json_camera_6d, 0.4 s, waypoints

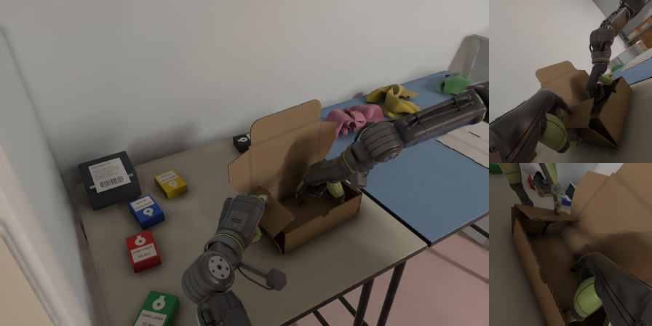R 170 100 875, 3 80 60, -90 -24 36, 52, tips 13 -1 124, 15 89 125, 6 44 72, -10 40 65, -22 39 59. L 36 113 772, 30 18 94, -20 97 -12, 25, tips 14 -19 125, 15 -74 126, 6 -43 73, -10 -40 65, -21 -39 59. Base. Camera 616, -3 -81 -59
{"right": {"position": [0.170, 0.100, 0.875], "rotation": [-0.431, 0.549, -0.716, -0.902, -0.238, 0.360], "gripper": 0.052, "thumb": [0.013, -0.001, 0.124], "index": [0.015, 0.089, 0.125], "middle": [0.006, 0.044, 0.072], "ring": [-0.010, 0.040, 0.065], "little": [-0.022, 0.039, 0.059]}, "left": {"position": [0.036, 0.113, 0.772], "rotation": [0.934, 0.148, -0.325, -0.197, 0.973, -0.123], "gripper": 0.025, "thumb": [0.014, -0.019, 0.125], "index": [0.015, -0.074, 0.126], "middle": [0.006, -0.043, 0.073], "ring": [-0.010, -0.040, 0.065], "little": [-0.021, -0.039, 0.059]}, "base": [0.000, 0.000, 0.000]}

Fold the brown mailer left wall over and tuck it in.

{"right": {"position": [0.175, 0.115, 0.885], "rotation": [-0.433, 0.551, -0.713, -0.901, -0.237, 0.364], "gripper": 0.049, "thumb": [0.015, 0.003, 0.125], "index": [0.016, 0.089, 0.126], "middle": [0.006, 0.044, 0.071], "ring": [-0.010, 0.041, 0.064], "little": [-0.021, 0.039, 0.058]}, "left": {"position": [0.050, 0.109, 0.773], "rotation": [0.805, 0.375, -0.459, -0.443, 0.896, -0.044], "gripper": 0.004, "thumb": [0.016, -0.026, 0.124], "index": [0.016, -0.067, 0.125], "middle": [0.006, -0.043, 0.071], "ring": [-0.010, -0.040, 0.062], "little": [-0.021, -0.039, 0.057]}, "base": [0.000, 0.000, -0.001]}
